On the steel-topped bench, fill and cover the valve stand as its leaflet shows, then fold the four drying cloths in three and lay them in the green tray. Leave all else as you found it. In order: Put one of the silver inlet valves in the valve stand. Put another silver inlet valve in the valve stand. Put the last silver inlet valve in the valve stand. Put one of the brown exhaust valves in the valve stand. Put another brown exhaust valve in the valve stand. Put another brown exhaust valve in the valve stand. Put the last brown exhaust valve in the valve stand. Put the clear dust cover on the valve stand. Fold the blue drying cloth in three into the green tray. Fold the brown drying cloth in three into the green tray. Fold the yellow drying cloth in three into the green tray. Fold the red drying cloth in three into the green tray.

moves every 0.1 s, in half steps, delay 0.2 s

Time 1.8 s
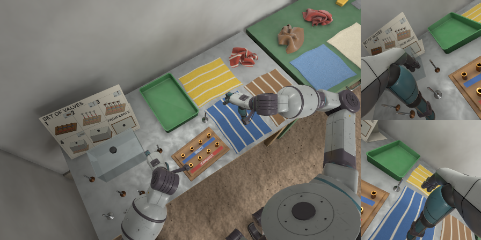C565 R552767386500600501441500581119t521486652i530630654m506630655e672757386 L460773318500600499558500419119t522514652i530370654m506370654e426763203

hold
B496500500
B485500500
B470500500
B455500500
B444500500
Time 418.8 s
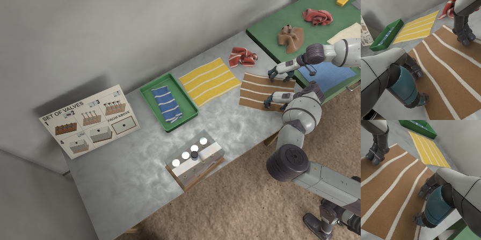C565 R630808460500600500401500517050t521523653i530593655m506593655e767742440 L618811414500600500594499465049t521477653i530407654m506407654e585724309

R500508500 L500508500
R500512500 L500508500
L500510500
Rt500505500i500496500m500497500 Lt500495500i500503500m500503500
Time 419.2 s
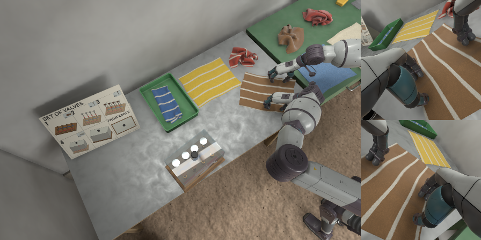C565 R630809460500600501401500517049t521523653i530593655m506593654e767743440 L618812413500600500594500465049t521477653i530407654m506407654e585725309

Rt501506500i500495500m500495500 Lt500494500i500504500m500504500
Ri500495500
R501510501t501505500i500495500m500495500 L499510501t500495500i500504500m500504500
Rt500504500i500495500m500496500 Li500504500m500504501
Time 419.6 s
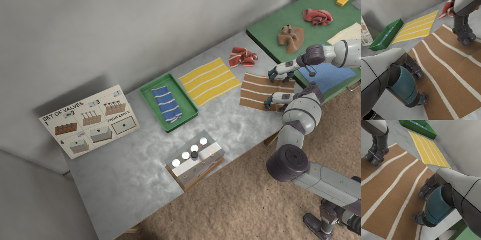C565 R630809460500600501401500517041t521527653i530589655m506588654e767743440 L618812413500600500594500465042t521473653i530410654m506411654e585725309

Rt500504500i500495500m500496500 Lt500496500
Rt500504500i500495500m500496500 L499508501t501495500i500504501m500504501
R499512501t500505500i500495500m500496500 Li500504500m500504500
Rt500505500i500495500m500496500 Lt500495500i500504500m500504500
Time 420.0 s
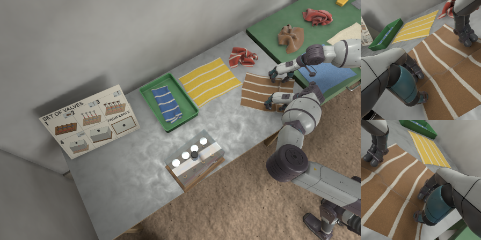C565 R630809460500600500401500517032t521530653i530583655m506584654e767743440 L618812414500600500594500465035t521471653i530414654m506415654e585725309

Rt500505500i500495500m500496500 L500510500t500496500i500506500m500505500
R501510501t500505500i500495500m500496500 Lt500495500m500504500
Rt500505500i500495500m500496500 Lt500495500i500505500m500504500
Rt500505500i500495500m500496500 Lt500495500i500505500m500504500
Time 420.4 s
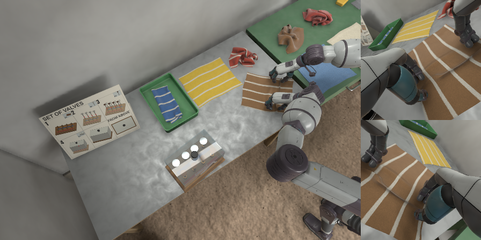C565 R630809460500600500401500517022t521535653i530577655m506579654e767743440 L618812414500600500594500465025t521466653i530420655m506421654e585725309

Rt500505500i500495500m500496500 Lt500494500i500505500m500504500
R499512501t500506500i500495500m500496500 L497508500t500494499i500505500m500504500
Rt500506500i500495500m500496500 Lt500493499i500505500m500504500
Rt501506500i500494500m500496501 Lt500493499i500505500m500504500
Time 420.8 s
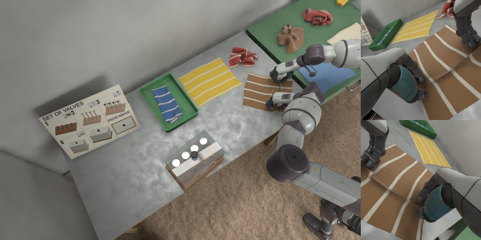C565 R630809460500600500401500517012t521540654i530572655m506574654e767743440 L618811414501600500594499465017t521463654i530426655m506426654e585725309

Rt501507499i500494499m500495500 L497510500i500505500m500504500
R501512501t501507499i500493499m500495500 Lt500496500i500506500m500504500
R501510501t500507499i500493499m500494499 L500510500t500496500i500506499m500504500
Rt500501500m500495500 Li500507499m500504500
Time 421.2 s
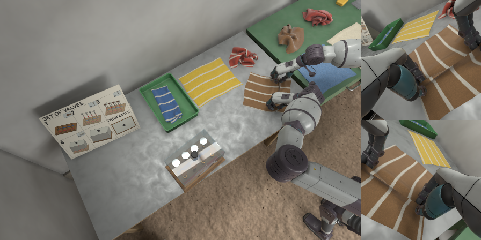C565 R630809460500600500401500517001t521545654i530566655m506569655e767743440 L617812414500600500594500465005t522456653i530431655m506430654e585725309

Ri500496499m500495500 Lt500496500i500507499m500504500
Ri500498499m500495500 L500508500t500498500m500504500
R500512503t500508498i500494498m500499499 Lt499500500i500501500m500505500
Rt502519494i499487495m500496497 Lt500500499m500505500
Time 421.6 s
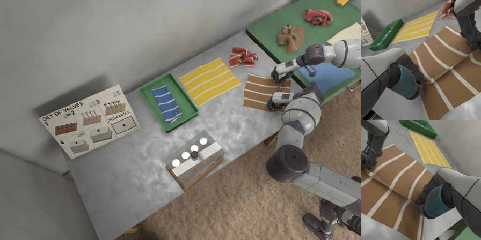C565 R630809460500600500401500517000t521545654i530564655m506564655e767743440 L617811414500600500594500465000t522455654i530435655m506434655e585725309

Rt503529489i499480492m500493496 Lt500492498i500506498m500502499
Rt503532487i498478490m501491495 Lt501481494i499514495m500504497
Lt503470489i499520491m501506495
R499510501i493483492 Lt503468487i498521490m501509495
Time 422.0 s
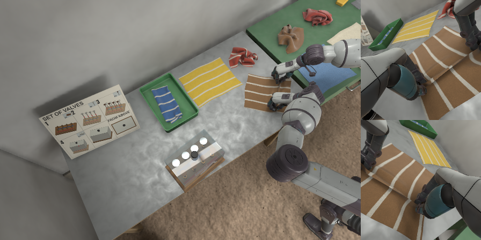C565 R630809460500600500401500517000t521549653i536561654m505563654e767743440 L618811414500600500594500465000t522456654i530436655m506436655e585725309

Ri495481492
Ri497480491
Lm500505497
Li496521491
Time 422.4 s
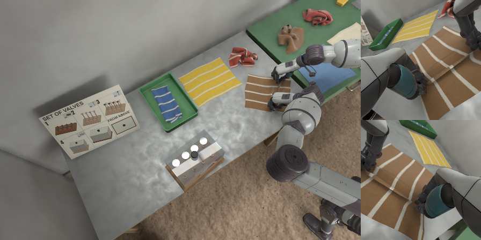C565 R630809460500600500401500517000t520549653i531562655m506563654e767743440 L618812413501600500594499465000t523454653i533436655m506440652e585725309

hold
hold
Lt503469487i498522490
R501508504
R501504504 L499504499
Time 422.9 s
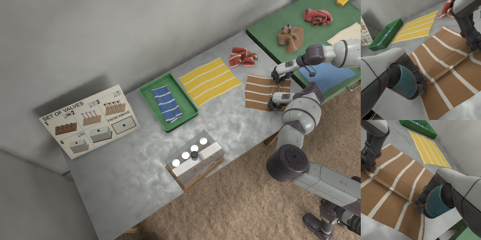C565 R630809460500600500401500517000t519549653i529563655m506564654e767743440 L618812414501600500594499465000t522454653i530436655m506440652e585725309

R501500504 L499500499
R500494503 L497494500
R501486501 L499488501
R500480500 L500480500
R500478500 L501478501
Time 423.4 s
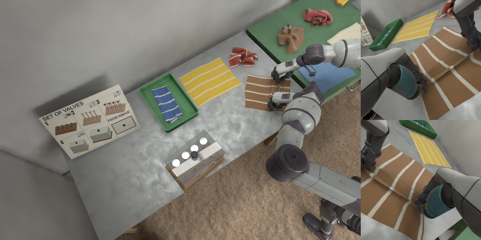C565 R630808460500600500401500517000t519549653i529563655m506564654e767742440 L617810414501600500594499465000t522454653i530436655m506440652e585724309

R499478499 L501478501
R500478497 L500480503
R500482497 L500480500
R500486500 L500484500
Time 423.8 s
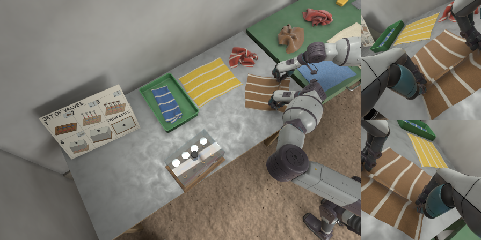C565 R630804459500600500401500517000t518549653i529563655m506564654e767740440 L618806414500600500594499465000t522454653i530436655m506440652e585723309

R500492500
hold
hold
hold
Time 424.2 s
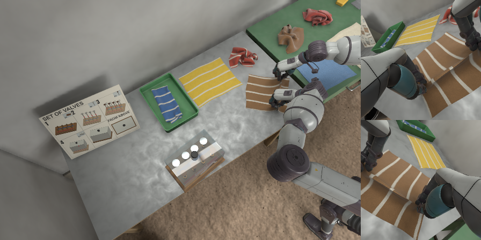C565 R630802459500600500401500517000t518549653i529563655m506564654e767740440 L618804414500600500594499465000t522454653i530436655m506440652e585722308

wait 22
Rt506525490i500483492m500494496
R500504500t504510496i500496497m500502499
R500506500t503494499i499510500m500511500
R500508500t502489501i496511500m500512501
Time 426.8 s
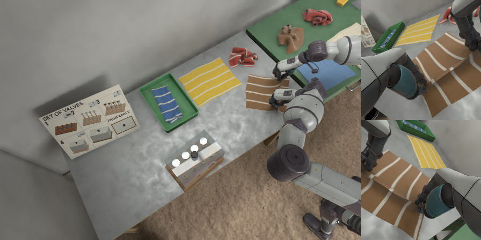C565 R630802459500600500401500517000t520550653i534562655m506565654e767740440 L618804414500600500594499465000t522454653i530436655m506440652e585722308

R500508500t503486502i498515500m500512501
R500510500t501491501i500510500m500506500
R500510500t500497500i500505500m500501500 L500498500
R500510500e497498500
